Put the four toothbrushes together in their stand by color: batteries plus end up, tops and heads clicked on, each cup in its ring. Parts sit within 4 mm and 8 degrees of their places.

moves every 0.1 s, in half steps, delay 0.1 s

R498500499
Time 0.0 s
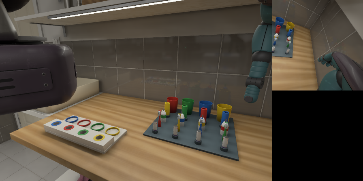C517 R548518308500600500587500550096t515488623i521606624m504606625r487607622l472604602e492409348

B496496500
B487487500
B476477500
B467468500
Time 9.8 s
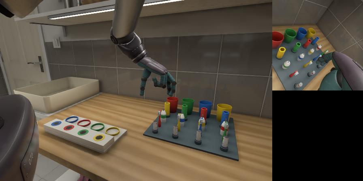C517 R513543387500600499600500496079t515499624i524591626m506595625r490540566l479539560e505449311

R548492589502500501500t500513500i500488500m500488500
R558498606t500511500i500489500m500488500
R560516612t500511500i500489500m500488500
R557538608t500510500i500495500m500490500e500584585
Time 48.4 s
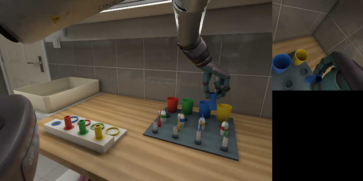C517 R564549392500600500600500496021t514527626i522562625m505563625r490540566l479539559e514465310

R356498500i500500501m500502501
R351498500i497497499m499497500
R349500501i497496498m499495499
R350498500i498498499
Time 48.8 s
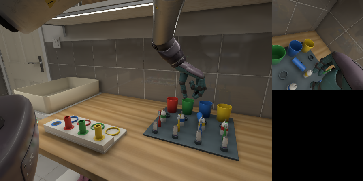C517 R541549393500600500600500496019t514528626i522562626m504563626r490540566l479539559e510457312

R350498500m500498500
R350498500502500501500e476480531
R351498500
R351500500
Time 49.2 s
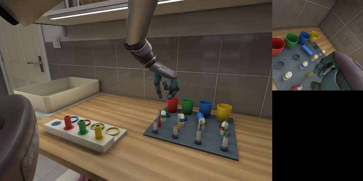C517 R517549393500600501600500496018t514528626i521561625m504561626r490540566l479539559e505453316

R351498500
R351500500
R350498500
R350500500e459504563
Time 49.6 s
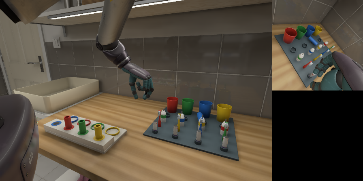C517 R493549394500600501600500496018t514528626i521561625m504561626r490540566l479539559e499451325

R350498500e455508568
R352498499e452512571
R351498500
R351500500
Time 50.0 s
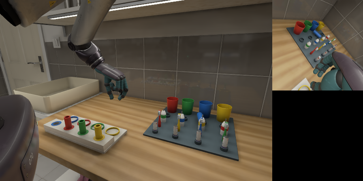C517 R469549394500600501600500496018t514528626i521561625m504561626r490540566l479539559e492452336

R350500500
R350498500
R350498500
R350502500
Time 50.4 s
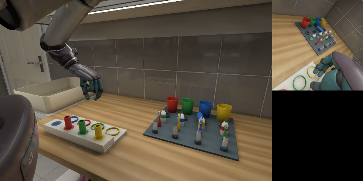C517 R445549395500600501600500496018t514528626i521561625m504561626r490540566l479539559e479455348

R351506500e410536572
R356512500
R363518499
R385524498
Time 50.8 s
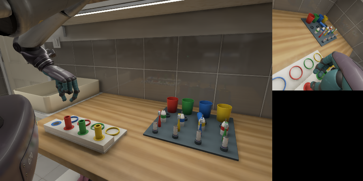C517 R421551395500600501600500496018t514528626i521561625m504561626r490540566l479539559e464461359

R409530497
R443536497
R470538498
R488530497
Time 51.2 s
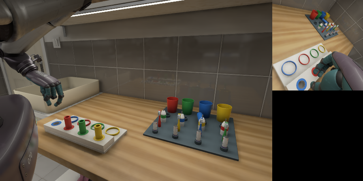C517 R410556395500600500600500496018t514528626i521561625m504561626r490540566l479539559e455466364

R496516498
hold
hold
hold
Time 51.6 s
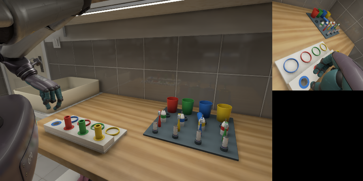C517 R409558395500600501600500496018t514528626i521561625m504561626r490540566l479539559e454467365

hold
hold
hold
R502498496
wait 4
Rt500496501i500506502m500497497
Rt500484501i499521503m501486485
Rt501470500i496535501m502480466
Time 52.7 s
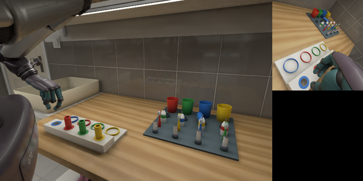C517 R409558395500600501600500496021t514526626i521565627m504559624r490540566l479539559e455467365

Rt502466497i495536496m502487458
Rt501474496m501496469
Ri498511497m500501485
Rm500500495
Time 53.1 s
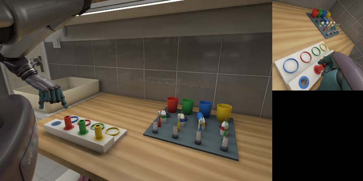C517 R409558395500600501600500496067t515489624i516601625m506542578r490540566l479539559e455467365

Rm500501496
R503498499t500505501i499494501
R512492499t500511501i499483501
R529486499500502500500t500515501i500484501
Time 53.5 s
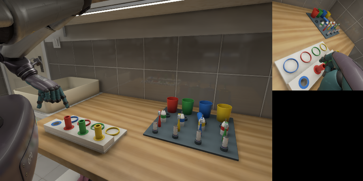C517 R410558395500600501600500496066t515491624i515601625m506543575r490540566l479539559e455467365

R555484500t500513500i500488500
R581486500500504500500t500512500i500487500
R608492502t500513500i500487500
R626494503500504500500t500513500i500494500e589482456
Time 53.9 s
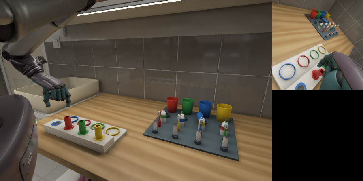C517 R419556396500600501600500494040t515507624i515581625m506543574r490540566l479539559e463463361

R636498503500504500500i500496500
R641498503500506500500t501512499i502486498m500500499r500500499
R643498503t500501500i500497500m501500500r501500500
R643498502500506500500t501515497i501484497m500500499r500500499
